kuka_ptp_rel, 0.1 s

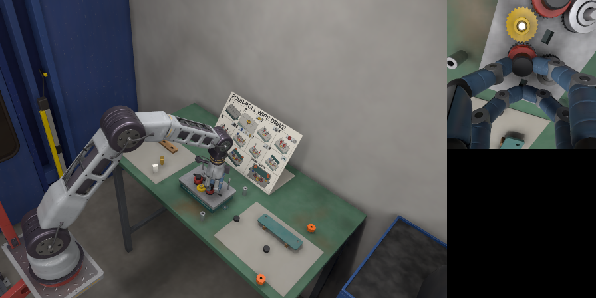R joints 16 36 85 1 59 -41, 894 -167 85, 0 1 -100, 91 41 1, 17, tips 19 -15 146, 18 18 146, -18 6 143, -18 -4 143. Torso joints 378. Base. Camera 125 -819 1156, 59 48 -65, 69 -72 9

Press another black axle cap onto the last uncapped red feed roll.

PTP_REL {A1 -0.09, A2 0.03, A3 0.02, A4 -0.25, A5 -0.06, A6 0.21}
GRIP(4.2)
SET_thumb({thumb_x 0.0, thumb_y -10.6, thumb_z 4.5})
SET_index({index_x 0.0, index_y 14.6, index_z 7.5})
SET_middle({middle_x 0.0, middle_y 11.6, middle_z 6.5})
SET_ring({ring_x 0.0, ring_y -11.5, ring_z 6.5})
